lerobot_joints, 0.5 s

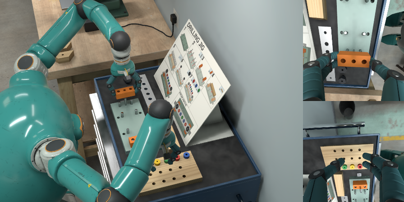R joints 115 102 -66 119 -62 103 53, 371 -333 130, 1 1 -100, -100 9 -1, 43, tips 0 -30 146, 12 30 146, -12 29 147. L joints 127 59 -75 116 -65 91 -100, 385 76 99, 1 -1 -100, -100 9 -1, 68, tips 0 43 145, 12 -42 146, -12 -42 146. Torso joints 428. Base. Camera 9 -1226 1313, 25 68 -69, 93 -36 -2
{"right_j1.pos": 114.5, "right_j2.pos": 101.9, "right_j3.pos": -65.8, "right_j4.pos": 119.0, "right_j5.pos": -62.5, "right_j6.pos": 102.9, "right_j7.pos": 53.0, "right_grip.pos": 34, "right_thumb_x.pos": 0.0, "right_thumb_y.pos": -30.3, "right_thumb_z.pos": 145.8, "right_index_x.pos": 11.5, "right_index_y.pos": 29.5, "right_index_z.pos": 146.5, "right_middle_x.pos": -11.5, "right_middle_y.pos": 29.5, "right_middle_z.pos": 147.0, "left_j1.pos": 127.4, "left_j2.pos": 59.3, "left_j3.pos": -75.4, "left_j4.pos": 115.6, "left_j5.pos": -64.6, "left_j6.pos": 90.9, "left_j7.pos": -100.0, "left_grip.pos": 54, "left_thumb_x.pos": 0.0, "left_thumb_y.pos": 43.4, "left_thumb_z.pos": 145.4, "left_index_x.pos": 11.5, "left_index_y.pos": -42.1, "left_index_z.pos": 146.5, "left_middle_x.pos": -11.5, "left_middle_y.pos": -42.1, "left_middle_z.pos": 146.5, "t1.pos": 428.5, "forward.pos": 0.0, "left.pos": 0.0, "turn_left.pos": 0.0}

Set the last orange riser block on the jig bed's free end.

{"right_j1.pos": 114.5, "right_j2.pos": 101.9, "right_j3.pos": -65.8, "right_j4.pos": 119.0, "right_j5.pos": -62.5, "right_j6.pos": 102.9, "right_j7.pos": 53.0, "right_grip.pos": 34, "right_thumb_x.pos": 0.0, "right_thumb_y.pos": -30.2, "right_thumb_z.pos": 145.9, "right_index_x.pos": 11.5, "right_index_y.pos": 29.9, "right_index_z.pos": 146.6, "right_middle_x.pos": -11.5, "right_middle_y.pos": 30.2, "right_middle_z.pos": 146.5, "left_j1.pos": 126.2, "left_j2.pos": 58.9, "left_j3.pos": -76.0, "left_j4.pos": 116.6, "left_j5.pos": -65.9, "left_j6.pos": 89.8, "left_j7.pos": -99.4, "left_grip.pos": 42, "left_thumb_x.pos": 0.0, "left_thumb_y.pos": 24.7, "left_thumb_z.pos": 142.4, "left_index_x.pos": 11.5, "left_index_y.pos": -26.4, "left_index_z.pos": 144.5, "left_middle_x.pos": -11.5, "left_middle_y.pos": -26.4, "left_middle_z.pos": 144.5, "t1.pos": 428.5, "forward.pos": -0.1, "left.pos": 0.2, "turn_left.pos": 0.0}
